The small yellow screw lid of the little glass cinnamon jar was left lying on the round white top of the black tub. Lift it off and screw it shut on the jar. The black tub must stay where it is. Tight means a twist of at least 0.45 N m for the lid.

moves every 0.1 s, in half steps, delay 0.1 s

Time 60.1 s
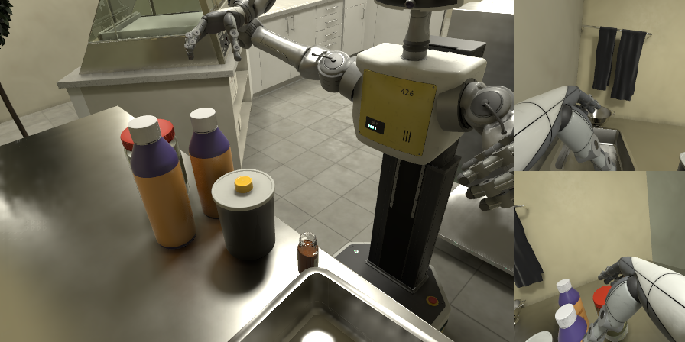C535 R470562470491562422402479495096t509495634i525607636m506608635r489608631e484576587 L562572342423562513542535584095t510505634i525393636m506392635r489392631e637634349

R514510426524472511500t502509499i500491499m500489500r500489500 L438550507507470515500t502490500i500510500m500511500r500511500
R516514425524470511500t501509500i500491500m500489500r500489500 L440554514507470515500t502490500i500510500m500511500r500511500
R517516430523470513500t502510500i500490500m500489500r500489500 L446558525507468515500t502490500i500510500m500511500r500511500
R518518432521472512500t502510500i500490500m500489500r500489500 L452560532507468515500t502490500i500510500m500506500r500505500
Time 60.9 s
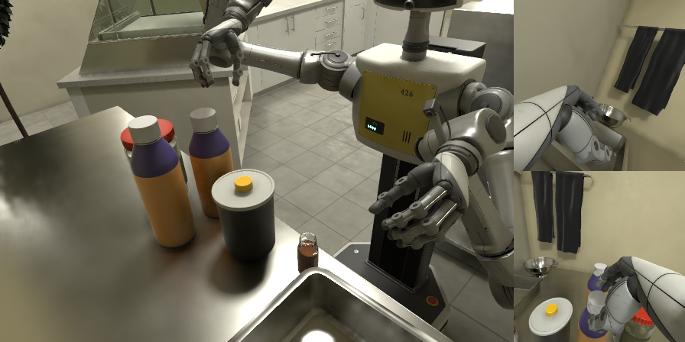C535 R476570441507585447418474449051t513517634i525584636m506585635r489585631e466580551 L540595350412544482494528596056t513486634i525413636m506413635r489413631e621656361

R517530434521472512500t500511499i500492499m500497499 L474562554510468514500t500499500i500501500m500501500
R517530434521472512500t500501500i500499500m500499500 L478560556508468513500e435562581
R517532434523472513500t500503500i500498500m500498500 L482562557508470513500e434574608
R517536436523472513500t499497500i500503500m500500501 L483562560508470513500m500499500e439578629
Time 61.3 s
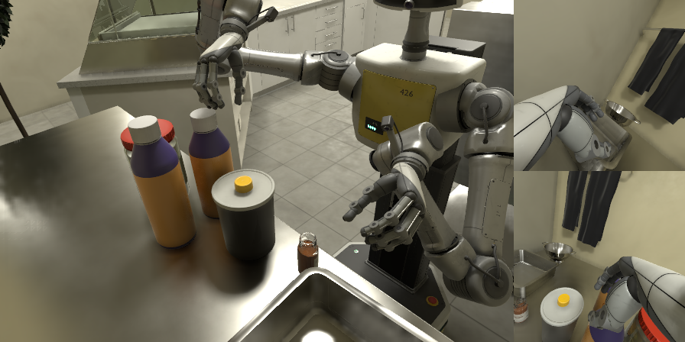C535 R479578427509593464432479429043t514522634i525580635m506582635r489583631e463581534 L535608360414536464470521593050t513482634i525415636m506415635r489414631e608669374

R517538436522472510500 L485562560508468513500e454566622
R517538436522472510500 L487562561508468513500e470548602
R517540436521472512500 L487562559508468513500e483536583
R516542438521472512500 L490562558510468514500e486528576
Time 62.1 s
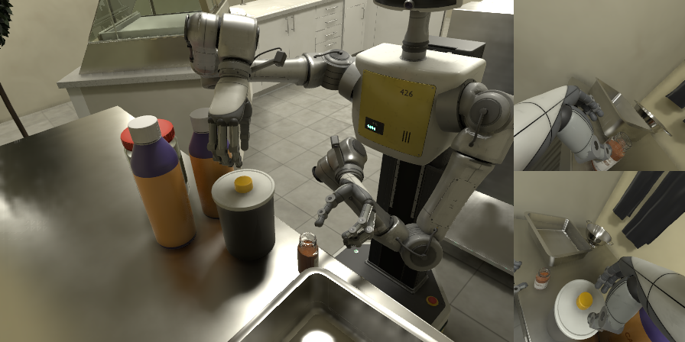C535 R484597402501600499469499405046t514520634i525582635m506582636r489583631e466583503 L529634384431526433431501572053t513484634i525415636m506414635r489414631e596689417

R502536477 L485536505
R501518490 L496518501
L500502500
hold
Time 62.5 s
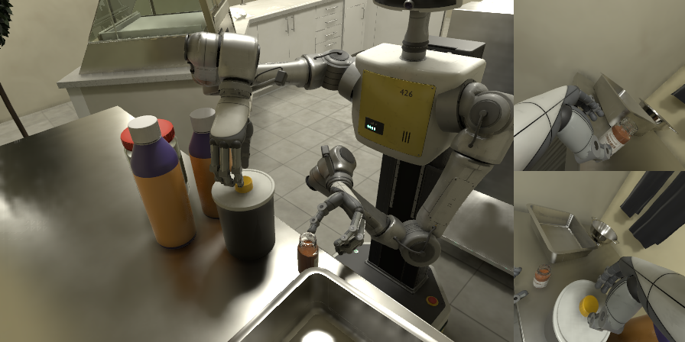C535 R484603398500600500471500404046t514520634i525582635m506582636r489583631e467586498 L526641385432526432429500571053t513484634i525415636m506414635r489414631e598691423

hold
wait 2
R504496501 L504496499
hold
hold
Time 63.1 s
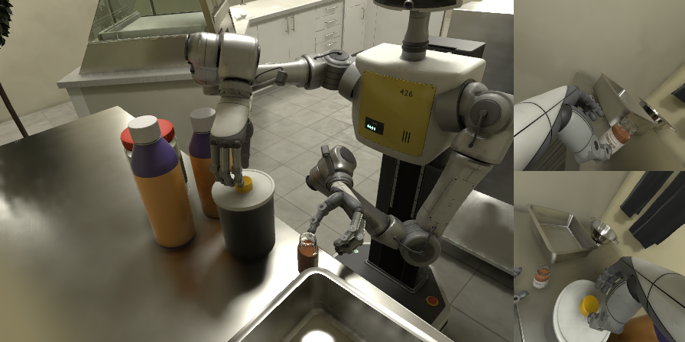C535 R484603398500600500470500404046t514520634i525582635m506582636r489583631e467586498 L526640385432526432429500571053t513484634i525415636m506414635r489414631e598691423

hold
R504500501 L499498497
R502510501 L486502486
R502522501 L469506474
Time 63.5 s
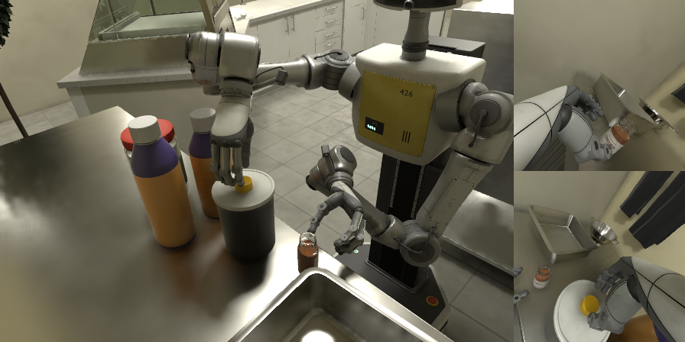C535 R484603398500600500470500404046t514520634i525582635m506582636r489583631e467586498 L526640385432526432429500571053t513484634i525415636m506414635r489414631e597691423

R502530501 L460510464499500502500
R502530501499498502500t500501500i500499500m500497499r500498500 L460510462t500498500i500502500m500502500r500502500e486488480
R502522501t501504500i500496500m500494499r500495500 L470508470t501495500i500505500m500505500r500505500e488490479
R504514501t501504501r500495500 L481506481i500506500
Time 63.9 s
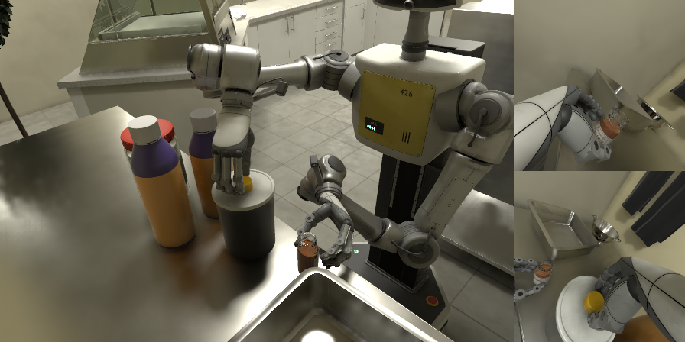C535 R484609398500600500471500404045t514520634i525582635m506581635r489582631e466589499 L517642377432525432429500571052t513483634i525416636m506415635r489415631e595689420

Ri500496500m500495500r500495500 Lt501496500i500506500m500505500r500505500
Rt501503500i500496500m500496500r500495500 L501498498t501496500i500506499m500505500r500505500
R504504499t501504500i500496500m500496500r500495500 L503498499i500507499m500505500r500505500
Rt501504500i500496500m500496500r500495500 Lt501496500i500503500m500505500r500505500
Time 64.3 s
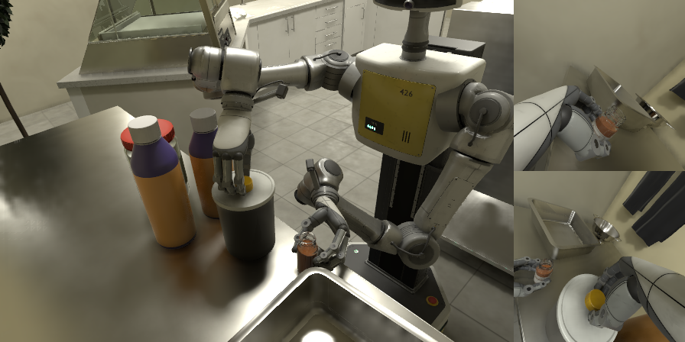C535 R484610399500600500471500404036t514523634i525576635m506575635r489575631e466590500 L516643376432525432429500571040t514478634i525423635m506422635r489421631e594689419

Rt500499500i500496500m500496500r500495500 Li500502500m500501500r500506500
Rt500506499i500498500m500499500r500497500 Lt501481496i499508498m500504499r500504500
R505502498t502519496i499492498m500496499 Lt503469491i499516495m500507497r500504499
R513494492500496500500t503532490i498486495m500494497 L502502501t503465489i498518495m500509497r500505498
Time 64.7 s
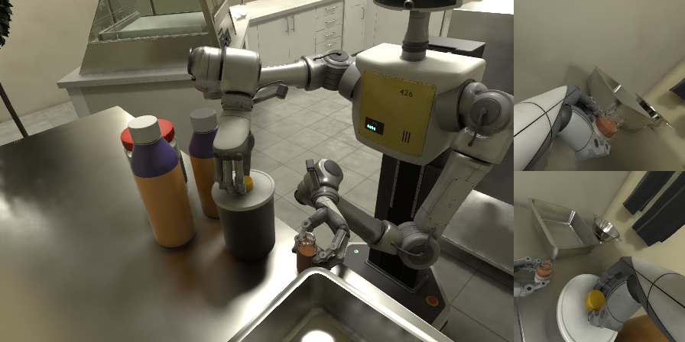C535 R484610398500600500471500404034t514523634i525574635m506572635r489570631e466590499 L516643375432525432429500571037t514477634i525424635m506423635r489425632e594689418

R526488482500492500500t503534489i498483495m500492497 L502504501t503466489i498519495m500511497r500506498
R549486464500484500500t503530491i498482495m500490497 L503506499t503466489
R567494450500480500500t501521494i499484496m500491497r500498500 L504506499t503467489r500505499
R578504441499476502500t501521494 Lt503466489i498519494
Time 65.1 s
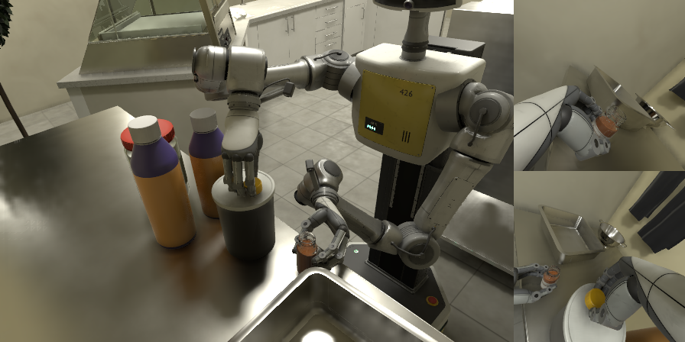C535 R491608393500600500479500402030t515528634i525576635m506573635r489570631e468589495 L516643376431525432429500571035t514476634i525425635m507424635r489425631e594689419

R579512439499476502500t501521494 Lt503466489
R577524440498476499500t501521494 L503506499t503466489
R573534445498476499500t501522494 Lt503466489
R564550453498476499500t502525492i498483495m500490497e526544450 Lt503466489
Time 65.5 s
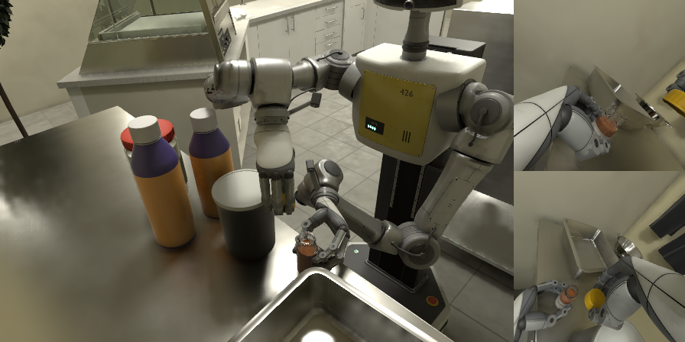C535 R506612381500600500496500400031t515527634i526575635m507573635r489568631e474590482 L516643376431525432429500571035t514476634i525425635m507424635r489425631e594689419

R552560461500476500500t502529490i497481494m500489496 Lt503466489
R529558479500480500500t502525492i498483495m500491497 Lt503466489
R511542493498486499500t501524493i498484496 Lt503466489
R501522503t502527492i498482495m499490497 Lt503466489
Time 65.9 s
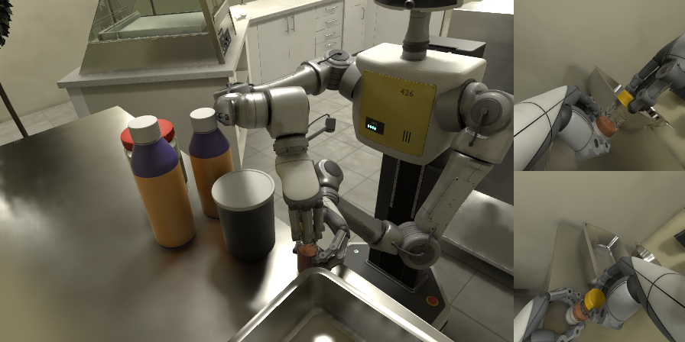C535 R515624374499600500512500401030t515527634i525575635m507573635r489568631e478598474 L516643375431525432429500571035t514476634i525425635m507424635r489425631e594689419

Rt501522494i498485496m499491497 Lt503466489
R502500501t501522494 Lt503466489
Rt501522494m500492497 Lt503466489
Rt501522494 Lt503466489
Rt501522493 Lt503466489
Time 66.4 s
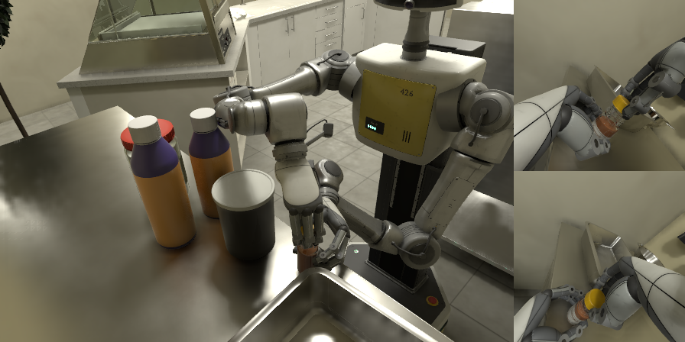C535 R515626375500600499513499401030t515527634i526575635m506572635r489568631e478601474 L516643375431525432429500571035t514476634i525425635m507424635r489425631e595689419

Rt501523493 Lt503466489
Rt501522493 Lt503466489
Rt501522494 Lt503466489
Rt501522494 Lt503466489
Rt501522494 Lt503466489
Rt501522494 Lt503466489
R499500502t501522494 Lt503466489
R496502505t501522494 Lt503466489
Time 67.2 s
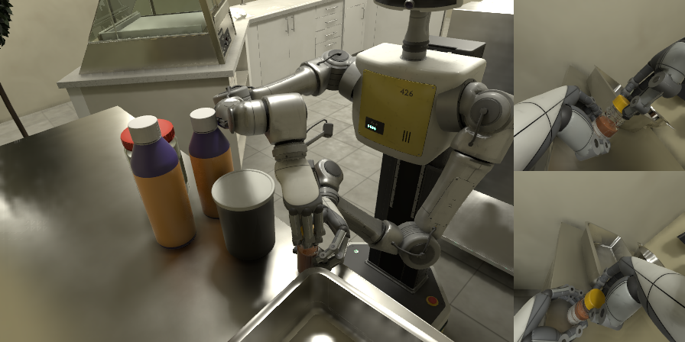C535 R515626375500600499513499401030t515527634i526575635m506572635r489568631e478601474 L516643376431525432429500571035t514476634i525425635m507424635r489425631e595689419

R496506505t501522494 Lt503466489
R497508501t501522494 Lt503466489
R500508500t501522494 Lt503466489
R502508501t501522494 Lt503466489
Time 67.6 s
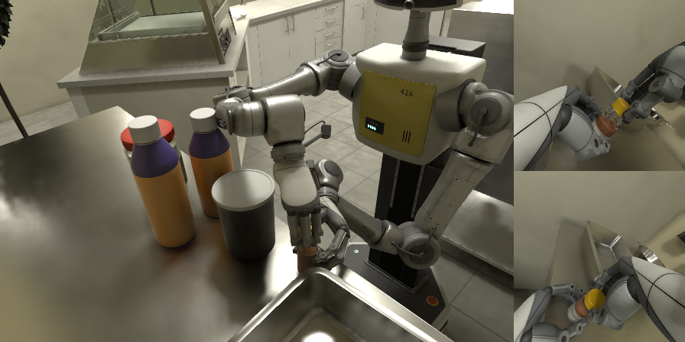C535 R514627375500600499513499401030t515527634i526575635m506572635r489568631e477602475 L516643376431525432429500571035t514476634i525425635m507424635r489425631e595689419

R502510501t501522494 Lt503466489
R502510501t501522494 Lt503466489
R502508501t501522494 Lt503466489
R502508501t501522494 Lt503466489
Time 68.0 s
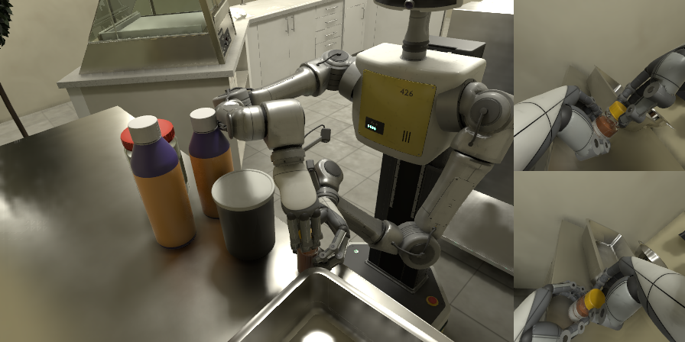C535 R514629375500600500513500401030t515527634i526575635m506572635r489568631e477603475 L516643376431525432429500571035t514476634i525425635m507424635r489425631e595689419

R500506500t501522494 Lt503466489
R500506500t501524493i498484496m500492497 Lt503466489
Rt501527492i497482495m500491497 Lt503466489
Rt502531490i497481494m500490497 Lt503466489
Rt502532489i497480494 Lt503466489
R500504500502512501500t502532489m500490496 Lt503466489
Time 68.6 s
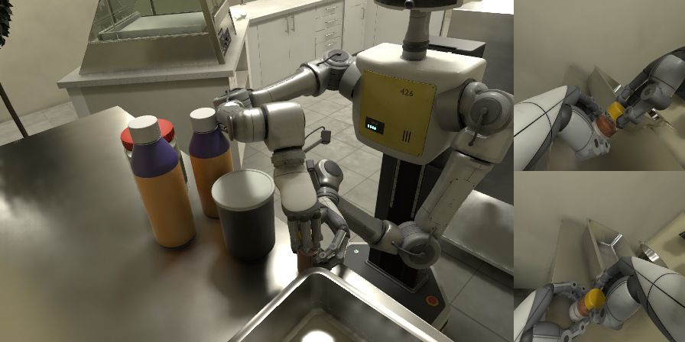C535 R514630375500600499513499401030t515527634i525574635m506572635r489568631e477604476 L516643376431525432429500571035t514476634i525425635m507424635r489425631e595689419

R500504500502532501500t502532489 Lt503466489
R502506501502556501500t502532489 Lt503466489
R501506503500578500500t502532489e512468479 Lt503466489
R502506501500590500500t502532489 Lt503466489
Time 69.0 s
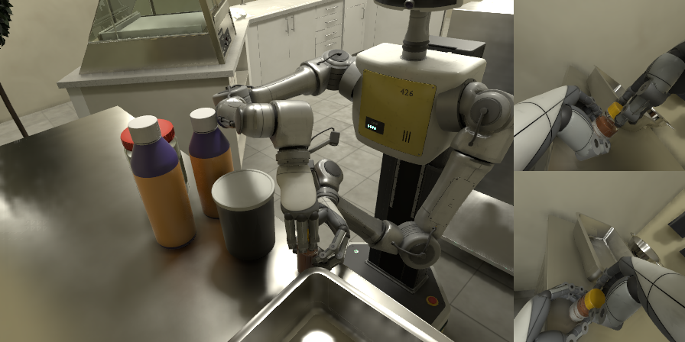C535 R514630375500600500492500400030t515527634i525574635m506572635r489568631e477600475 L516643376431525432429500571035t514476634i525425635m507424635r489425631e595689419

R502506501502592501500t502532489 Lt503466489
R504504499501592503500t502532489e545470446 Lt503466489
R504506499501594503500t502532489 Lt503466489
R504506499501586503500t500517496i499490498m500495499e556462446 Lt503466489
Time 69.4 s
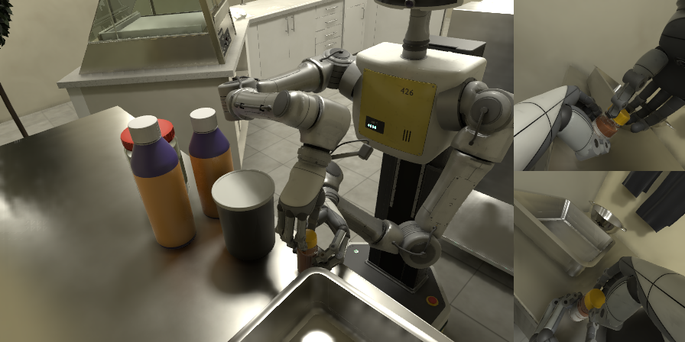C535 R514630376501600500434500424030t515527634i525574635m506571635r489568631e484593467 L516643376431525432429500571035t514476634i525425635m507424635r489425631e595688419

R503506499501572503500t500501500i501500500m500499500e552448457 Lt503466489
R501502498501550503500t500499500i500501500m500501500r500501500e544450467 Lt503466489
R501500496502524501500 Lt503466489
R501498496502496501500t500501500i499501500m500501500r500502500e504482501 Lt503466489
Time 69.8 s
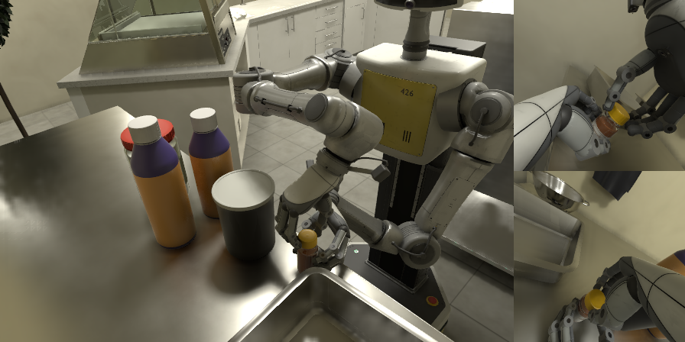C535 R514630376500600500405500468034t514524634i525575635m506572635r489568631e494582458 L516643375431525432430500571035t514476634i525425635m507424635r489425631e594689419

R501498498500468500500t500501500i500502500m500502500r500502500 Lt503466489
R500496500500444500500t500497499i500505500m500506500r500506500 Lt503466489
R501498503500424500500i500504500m500507500r500508500 Lt503466489
R501498503500412500500i500502500m500505500r500509500 Lt503466489
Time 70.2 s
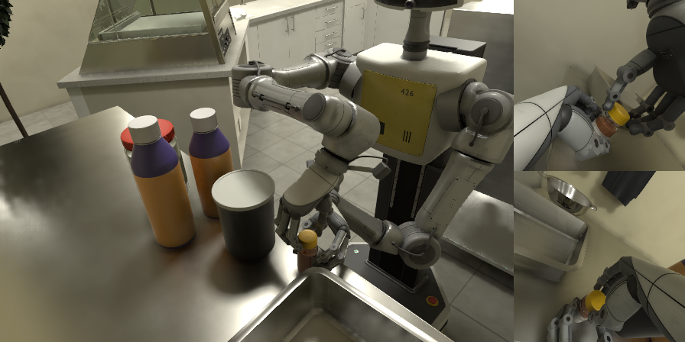C535 R515630375499600501417500444039t514522634i525578635m506576635r489572631e488581464 L516643375431525432429500571035t514476634i525425635m507424635r489425631e595688419

R501500503499408497500t500500501m500501500e446540555 Lt503466489
R499498502499408497500t500501501 Lt503466489
R499500502499408497500 Lt503466489
R500498500498416499500t501503500i500497500m500498501r500496500 Lt503466489
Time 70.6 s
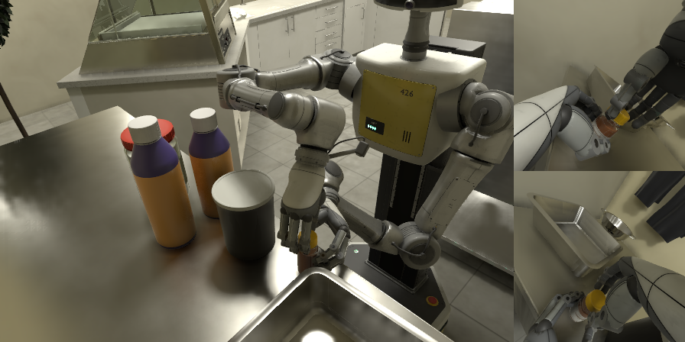C535 R515630375499600501461500408042t514521634i525579635m506579635r489580631e480587473 L516643375431525432429500571035t514476634i525425635m507424635r489425631e594689419

R500498500498430499500t501506500i500495500m500496501r500495500 Lt503466489
R502498501499452497500m500496500r500495500 Lt503466489
Rt500501500i500495500m500495500r500495500 Lt503466489
R502500501500506500500i500499500m500495500r500495500 Lt503466489
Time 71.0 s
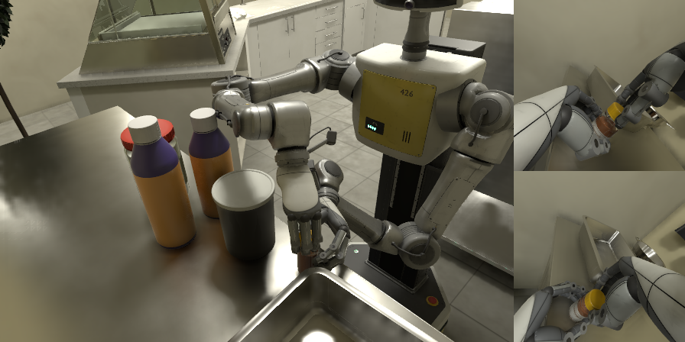C535 R514630375499600500510500400035t514525634i525576636m506576636r489575631e476595477 L516643375431525432429500571035t514476634i525425635m507424635r489425631e595689419

R502500501500532500500m500495500r500495500 Lt503466489
R502500501500556500500t501514497i499493498m500498499e507474492 Lt503466489
R502500501500576500500t503526493i499487497m500496498 Lt503466489
R502500501500588500500t504535488i498482494m500492496 Lt503466489
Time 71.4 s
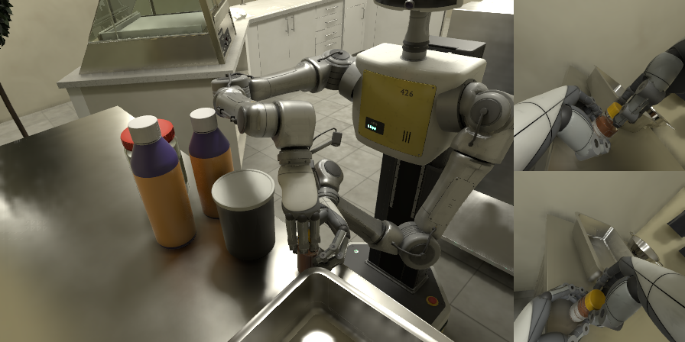C535 R514630375500600500484500401033t514525634i525575635m506573636r489569631e478590475 L516643375431525432429500571035t514476634i525425635m507424635r489425631e595688419

R502498501500592500500t504535488i498481494m500491496 Lt503466489
R501498498501594503500t503534488i497480494m500490496 Lt503466489
R501498498501594503500t503534488 Lt503466489
R501498498501586503500t501518496i499490498m500495499 Lt503466489
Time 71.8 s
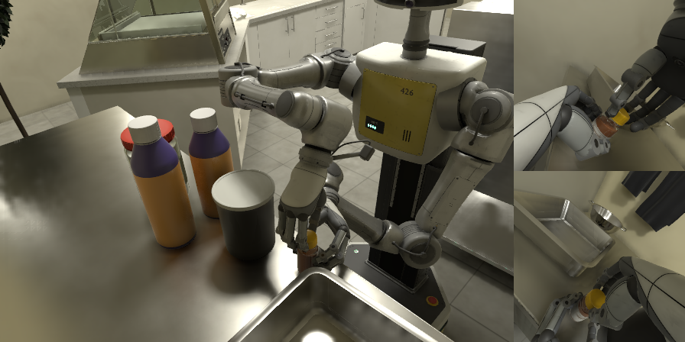C535 R515630375501600500434500425031t515527634i525574635m506573635r489569631e484583468 L516643375431525432429500571035t514476634i525425635m507424635r489425631e595688419

R501498498501570503500t500501500i501500500m500500501 Lt503466489
R500498500501548503500t500500499i500501500m500501500r500501500 Lt503466489
R500498500499524502500t500500499e522486485 Lt503466489
R499500502500496500500t500501499i500501499m500501499r500502500 Lt503466489
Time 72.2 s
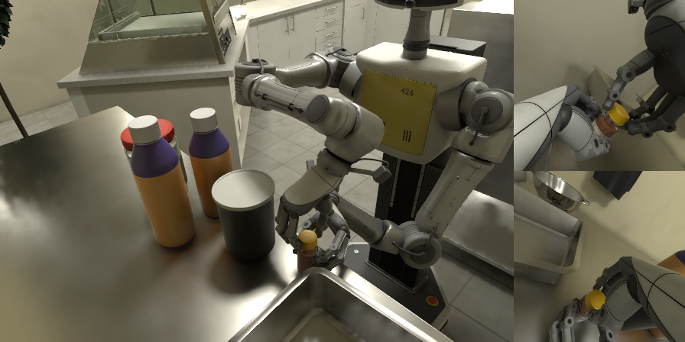C535 R515630375500600500406500466034t514524634i526575635m506574636r489569631e494579459 L516643375431525432429500571035t514476634i525425635m507424635r489425631e595688419

R499498502500470500500t500501500i500502500m500502500r500502500 Lt503466489
R499498502500444500500t500499500i500504500m500504500r500504500 Lt503466489
R499498502500424500500t500499500i500503500 Lt503466489
R499498502500412500500t500499500m500502500 Lt503466489
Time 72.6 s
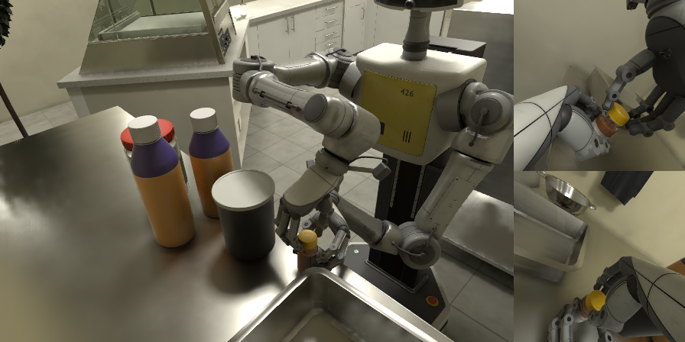C535 R515630375500600500413500450038t514523634i525577635m506576635r489572631e491578462 L516643375431525432430500571035t514476634i525425635m507424635r489425631e595689419

R501500503500408500500 Lt503466489
R501498503500406500500 Lt503466489
R501498503499406497500m500501500r500501500 Lt503466489
R499498502499416497500t501504500i499498500m500497500r500496500 Lt503466489
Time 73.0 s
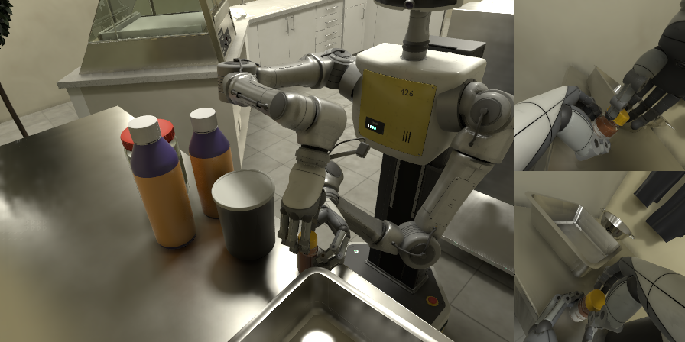C535 R515630375499600501468500405040t514522634i526579635m506578635r489574631e479585475 L516643375431525432429500571035t514476634i525425635m507424635r489425631e595689419

R500500500499430497500t501505500i499497500m500495500r500495500 Lt503466489
R500500500498452499500r500495500 Lt503466489
Rt500499500i500497500m500495500r500495500 Lt503466489
R502500501501506498500t500505499i500499500m500499500r500501500 L502506501t503466489
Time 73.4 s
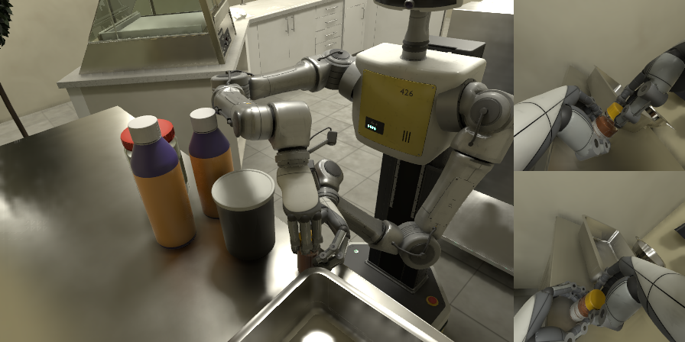C535 R515630375499600500509500400035t514525634i525577635m506574635r489570631e476592477 L516643375431525432429500571035t514476634i525425635m507424635r489425631e595689419

R502500501501532498500t501518496i499492499m500496499 Lt503466489m499511496
R502500501500556500500t503531491i499486497m500493497 Lt503466489
R502498501500576500500t503533488i498484495m500491496e521458478 Lt503466489
R503500499500588500500t503533488i498482494m500489496 Lt503466489
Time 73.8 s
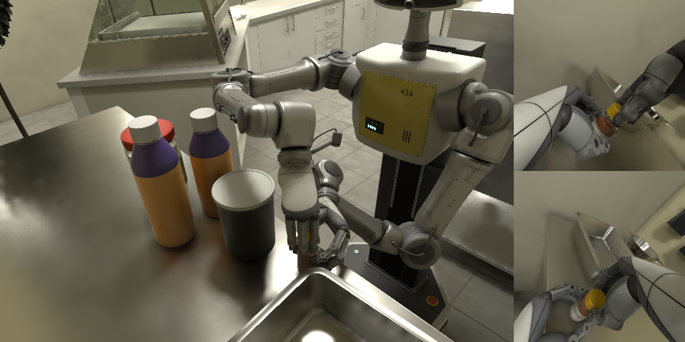C535 R514630375500600500484500401031t515527634i525575635m507574635r489571631e478586476 L516643375431525432429500571035t514476634i525425635m507424635r489425631e595689419

R503500499499592502500t503533488m500488496r500498500 Lt502466489
R501498498501594503500t503532489 Lt502466489
R501498496501594503500t503533488 Lt502466489
R501498496501586503500t501517495i499491498m499494498r500501500 Lt502466489
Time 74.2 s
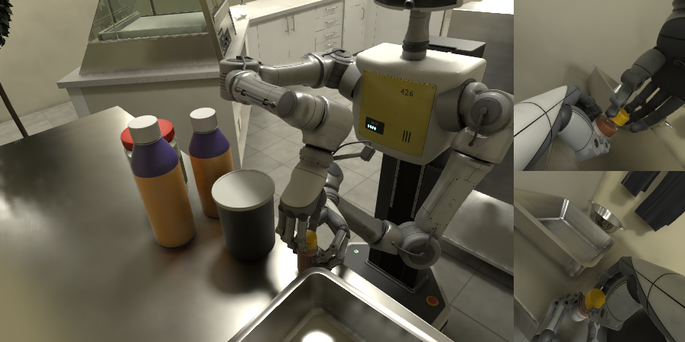C535 R515630375501600500427501432031t515527634i525575635m507573635r489569631e488577465 L516643375431525432429500571035t514476634i525425635m506424635r489425631e595689419

R501500498501572503500t500501500i500501500m500501500 Lt502466489
R500498500499548502500t500500499r500502500 Lt502466489
R500498500499524502500t500501500i500502500r500502500 Lt502466489
Rt500501500m500501500r500502500 Lt502466489
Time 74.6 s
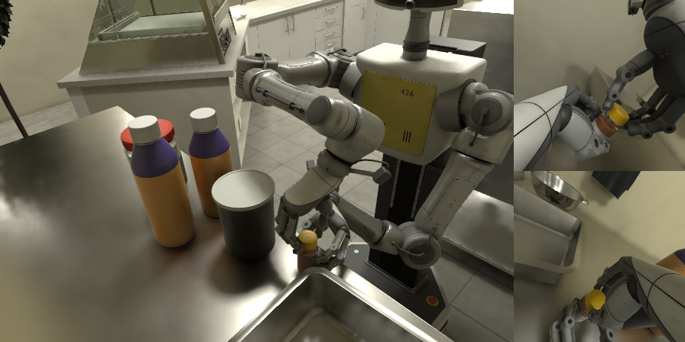C535 R515630375500600500405500467034t514525634i525576635m507574635r489570631e495576459 L516643375431525432430500571035t514476634i525425635m506424635r489425631e594689419

Rt500501500i500502500m500502500r500502500 Lt502466489
Rt500499499i500503500m500504500r500504500 Lt502466489i499518495
Ri500502500 Lt502466489
Ri500500501 Lt502466489
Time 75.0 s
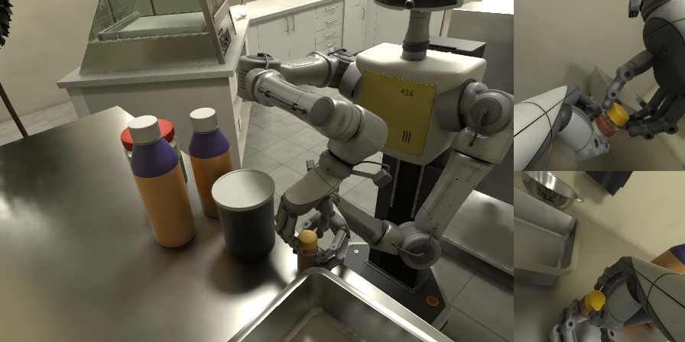C535 R515630375500600500404500471038t514523634i525578635m507576635r489573632e496576458 L516643375431525432430500571035t514476634i525425635m506424635r489425631e595689419

R502498501500488500500i500498500 Lt502466489
R501498503500468500500t500501500 Lt502466489
R499500502500444500500e457514538 Lt502466489m499510497
R499500502500422500500 Lt502466489
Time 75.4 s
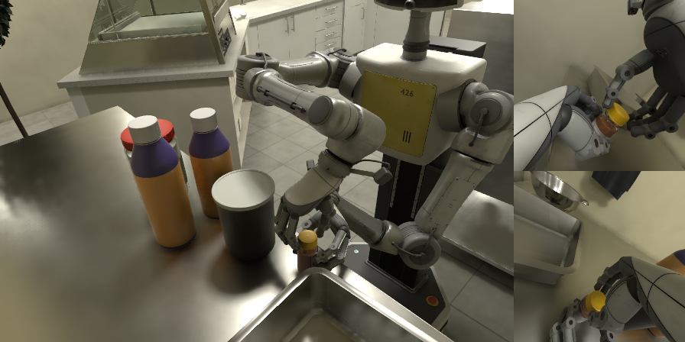C535 R515630375499600500410500456039t514522633i525577635m507578635r489576632e492576462 L516643375431525432430500571035t514476634i526425635m507424635r489425631e595689419

R499498502500410500500 Lt502466489
R501498504501408498500 Lt502466489
R501500503501408498500 Lt502466489
R500498500499406497500 Lt502466489
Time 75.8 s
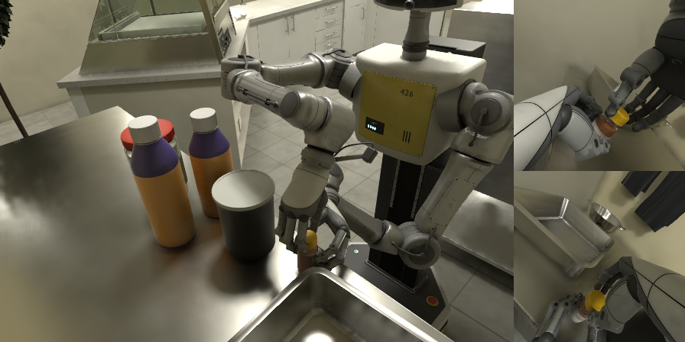C535 R515630375499600501446500416039t514522633i525577635m507578635r489576632e483580471 L516643375431525432429500571035t514476634i526425635m506424635r489425631e595689419

R498498499499414497500t500502501i500498501m500497500r500496500 Lt502466489
R499498502499430497500t500503501i500497501m500495500r500494500 Lt502466489
R500500500498452499500i500496500 Lt502466489
R502500501t501505500i500499500m500495500r500494500 Lt503466489
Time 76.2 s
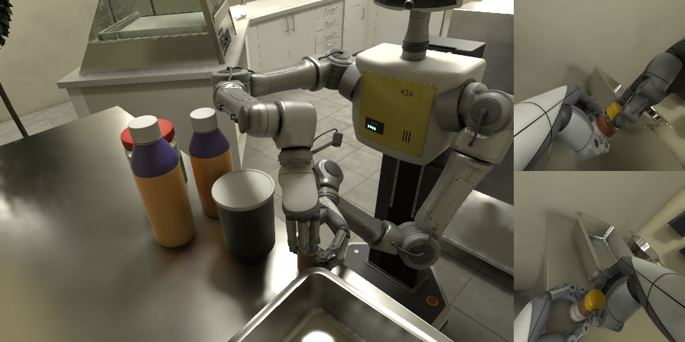C535 R514630375499600501502501400036t514524634i525576636m507576635r489572632e477589477 L516643375431525432429500571035t514476634i526425635m506424635r489425631e595689419

R504500501499506497500t500501500m500495500r500494500 Lt503466489
R502500501501530498500t500502500i500498500m499500500r500499500 Lt503466489
R502500501500534500500t501514497i499491498m499497499 Lt503466489
R502500501500520500500t503527492i499484496m499493497 Lt503466489
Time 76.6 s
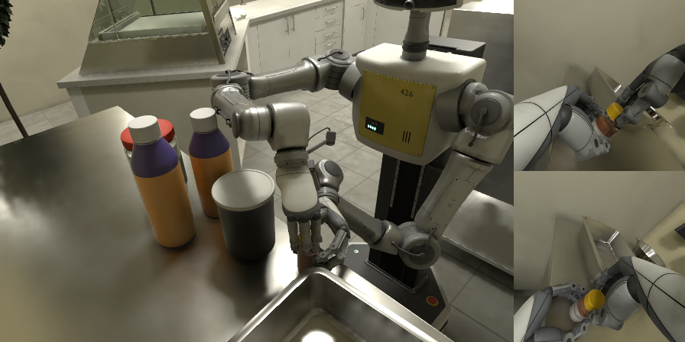C535 R514630375500600500503500400034t514524635i525575636m507573636r489566632e476590477 L516643376431525432429500571035t514476634i526425635m506424635r489425631e595689419

R502500501t504536487i498480493m500490496 Lt503466489
Rt503534488 L500506500t503466489i497519495
Rt503534488i498479493m500490496r500499500 Lt503466489i497519494
Rt505542482i497473491m500487496 Lt504457483i496525492m500514496r500506499
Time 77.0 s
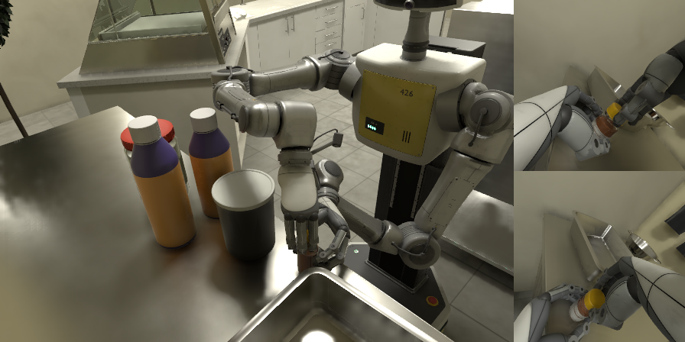C535 R514630375500600500494500400030t515527634i525574635m506572635r489568632e477588477 L516643375431525432429500571035t514476634i526425635m506424635r489425631e595689419

Rt505545480i497472490m500486495 Lt505455481i497526491m500514495r500507498
R503498499500510500500t505545479e504500495 Lt505455481m500515495
R503500499500526500500t505545479i497471489e508490490 Lt505455481i497527490
R504500499500542500500t505545479 Lt505455481
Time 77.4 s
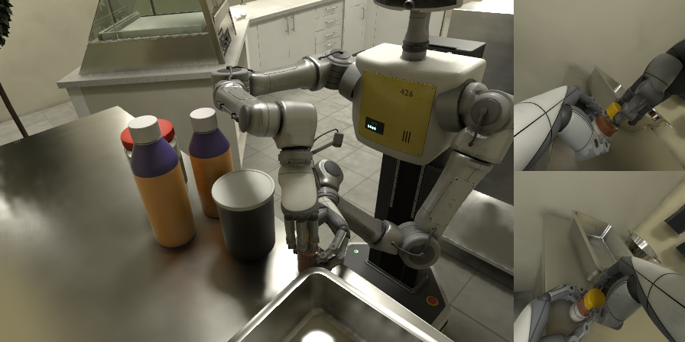C535 R514630375500600500492500400029t515528634i526574636m507572635r489567632e477588477 L516643375431525432429500571035t514475634i526425636m507423635r489425631e594689419

R504500499499554502500t505544479 Lt505456481
R503500499499558502500t505544480 Lt505456481
R503500499500556500500t505544480 Lt505456481
R503500497500550500500t505544480 Lt505456481
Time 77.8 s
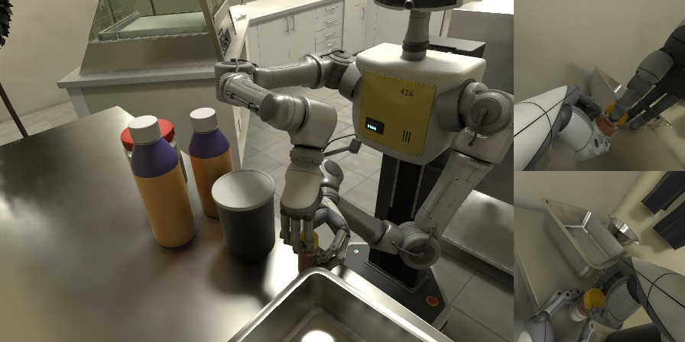C535 R514630375500600500459500409028t515528634i529574635m507571635r489567632e480582474 L516643375431525432429500571035t514475634i525425635m507423635r489425631e595689419

R501500498501544503500t506544480 Lt504456481
R501500496501538503500t506544480 Lt504456481
R501500498500536500500t506544480i492471489 Lt504456482
R503500499500534500500t506544480 Lt504457482
